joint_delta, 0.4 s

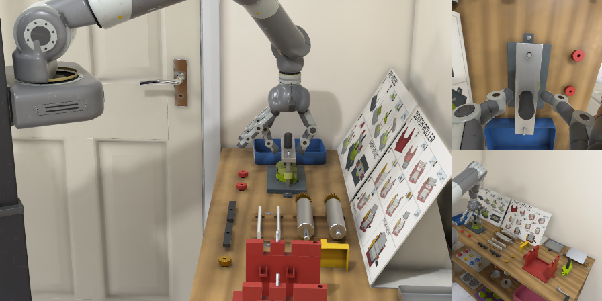R joints 21 66 42 80 -67 62 -135, 697 50 905, -1 0 -100, -88 47 0, 47, tips 0 -36 176, 30 125 157, 0 34 178, -30 124 157. Torso joints 887. Base. Camera -260 -1647 1551, 39 86 -32, 91 -41 0

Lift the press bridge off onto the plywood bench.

R501499500501500498501490t500504500i500500500m500495500r500500500 B500500500
